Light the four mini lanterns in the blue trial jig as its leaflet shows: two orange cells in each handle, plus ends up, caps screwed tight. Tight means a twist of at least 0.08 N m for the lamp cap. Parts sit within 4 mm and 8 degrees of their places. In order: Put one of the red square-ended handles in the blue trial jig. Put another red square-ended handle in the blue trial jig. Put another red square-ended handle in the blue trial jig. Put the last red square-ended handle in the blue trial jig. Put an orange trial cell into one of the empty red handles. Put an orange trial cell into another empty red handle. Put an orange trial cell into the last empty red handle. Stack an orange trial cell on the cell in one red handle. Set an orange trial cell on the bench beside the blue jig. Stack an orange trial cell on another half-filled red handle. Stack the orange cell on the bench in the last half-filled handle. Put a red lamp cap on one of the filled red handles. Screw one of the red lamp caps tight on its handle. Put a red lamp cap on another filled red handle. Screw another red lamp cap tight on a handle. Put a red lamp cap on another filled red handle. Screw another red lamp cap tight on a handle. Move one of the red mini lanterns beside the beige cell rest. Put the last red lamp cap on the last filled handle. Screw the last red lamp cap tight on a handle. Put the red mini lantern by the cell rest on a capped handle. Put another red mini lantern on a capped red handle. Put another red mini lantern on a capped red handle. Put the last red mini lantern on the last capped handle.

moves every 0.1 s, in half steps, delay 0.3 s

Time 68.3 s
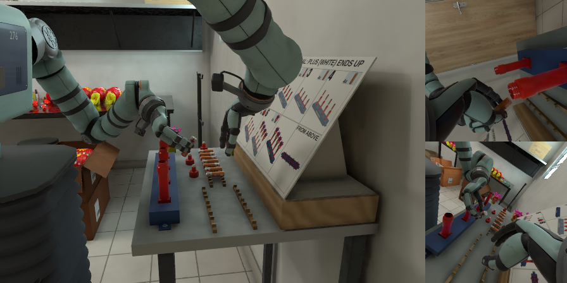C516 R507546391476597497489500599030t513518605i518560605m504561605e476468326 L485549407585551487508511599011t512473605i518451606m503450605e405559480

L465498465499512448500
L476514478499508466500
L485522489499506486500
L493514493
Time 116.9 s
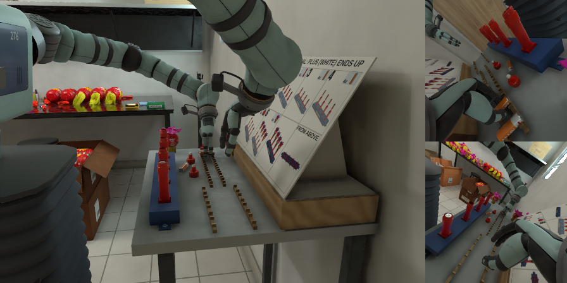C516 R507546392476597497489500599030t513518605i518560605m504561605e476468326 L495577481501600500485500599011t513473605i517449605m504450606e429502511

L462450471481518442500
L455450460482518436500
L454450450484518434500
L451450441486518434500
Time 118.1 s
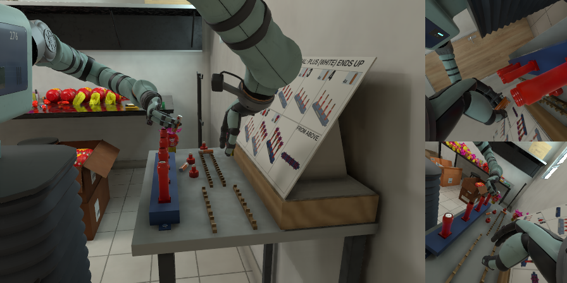C516 R507546392476597497489500599030t513518605i518560605m504561605e476468326 L473546450589531466532511594011t513473605i517450605m503450606e384512524

L487516483498498482500
L495512492
hold
hold
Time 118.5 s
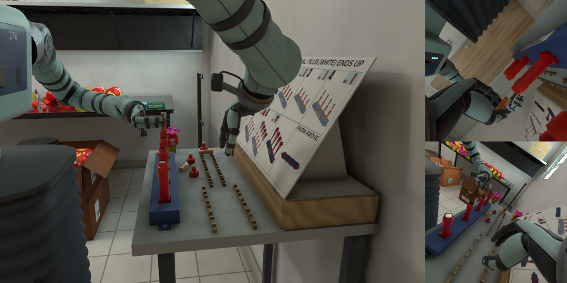C516 R507546392476597497489500599030t513518605i518560605m504561605e476468326 L466544441594498466534503594011t513473605i517450605m503450606e371533514

hold
L498500500502500500500
L498502500506500503500
L498504500508500503500
L498504498
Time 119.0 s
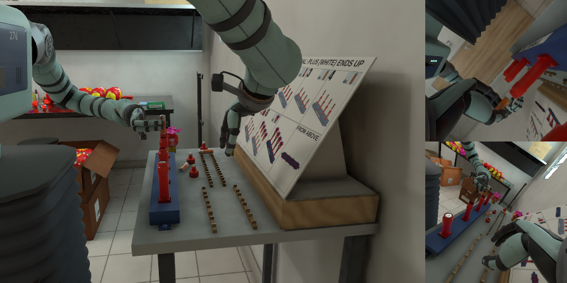C516 R507546392476597497489500599030t513518605i518560605m504561605e476468326 L466546441594497466534502594011t513473605i517450605m503450606e370536512

L498504498502500500500
L498506498
L498508498
L498508498
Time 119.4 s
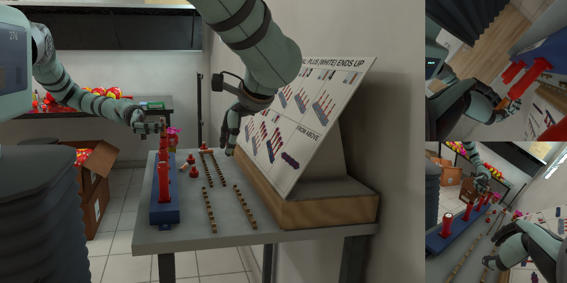C516 R507546392476597497489500599030t513518605i518560605m504561605e476468326 L466547441594499466534499594011t513473605i517450605m503450606e371534514

L498506498
L498504500t499496499i500501500m500502499
hold
L498498498
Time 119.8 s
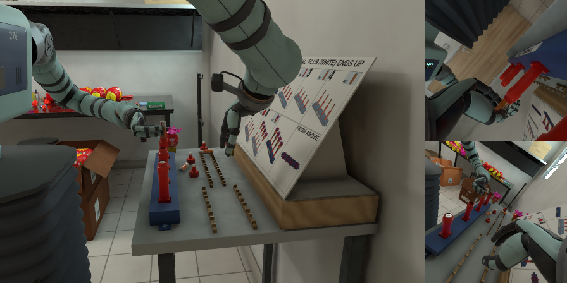C516 R507546392476597497489500599030t513518605i518560605m504561605e476468326 L466550441594499466534499594011t513473605i517450605m503450606e371535513

L498498498
hold
hold
L498500498502500500500
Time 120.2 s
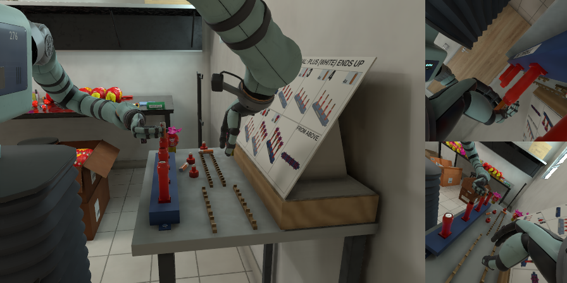C516 R507546392476597497489500599030t513518605i518560605m504561605e476468326 L466550441594500466534499594011t512473605i517449605m503450605e370535512

L498504498t499497499m500501500
L498502500502500498500t500499500i500501500
L496496500t500501500i500499500m500499500
L490488501t500501500i500498500
L488482505500500502500t500502500i500497500m500498500
L495482514501502514500t500503500i500497500m500497500
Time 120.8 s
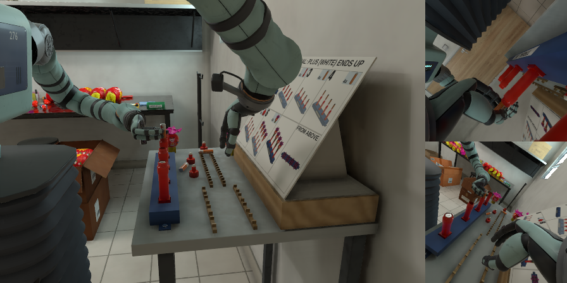C516 R507546392476597497489500599030t513518605i518560605m504561605e476468326 L466551441594500466534498594011t512473605i517449605m503450606e370536512

L508484523502502528500t500504500i500496500m500494500
L525488536502500544500
L538494550503498556500m500497500
L547502562504494565500t501500500
